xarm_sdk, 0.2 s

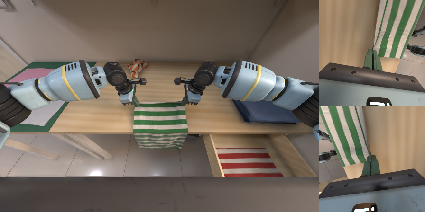R 558 -130 867, 14 21 -97, 99 0 14, 2. L 556 122 865, 12 -21 -97, -99 1 -13, 2. Base. Head 0 52. Camera 189 0 1303, 62 0 -78, 0 -100 0
right.set_servo_cartesian([557.7, -129.8, 866.7, 171.8, -12.1, 92.0])
right.set_gripper_position(15)
left.set_servo_cartesian([556.2, 122.5, 865.1, -172.3, -11.7, -92.4])
left.set_gripper_position(19)
base.move(0.0, 0.0, 0.0)
head.move(0.0, 51.5)

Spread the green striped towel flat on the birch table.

right.set_servo_cartesian([558.3, -129.9, 866.6, 171.8, -12.1, 91.9])
right.set_gripper_position(19)
left.set_servo_cartesian([556.7, 122.6, 864.9, -172.4, -11.6, -92.4])
left.set_gripper_position(2)
base.move(15.4, 0.0, 0.0)
